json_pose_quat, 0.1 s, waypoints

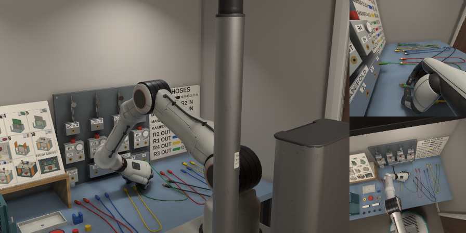R 767 -164 -2, 50 -28 -82, -49 -87 0, 0, tips 25 52 153, 26 79 156, 9 62 98, -14 57 88, -30 56 79. Base. Camera -507 652 689, 75 -61 -25, -63 -77 -1
{"arm": {"position": [0.767, -0.164, -0.002], "rotation": [0.075, 0.922, -0.241, 0.293], "gripper": 0.000, "thumb": [0.025, 0.052, 0.153], "index": [0.026, 0.079, 0.156], "middle": [0.009, 0.062, 0.098], "ring": [-0.014, 0.057, 0.088], "little": [-0.030, 0.056, 0.079]}, "base": [0.000, 0.000, 0.000]}

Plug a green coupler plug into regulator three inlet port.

{"arm": {"position": [0.767, -0.164, -0.003], "rotation": [0.076, 0.920, -0.245, 0.295], "thumb": [0.026, 0.062, 0.149], "index": [0.028, 0.069, 0.151], "middle": [0.009, 0.062, 0.093], "ring": [-0.014, 0.058, 0.083], "little": [-0.030, 0.058, 0.075]}, "base": [0.000, 0.001, 0.000]}
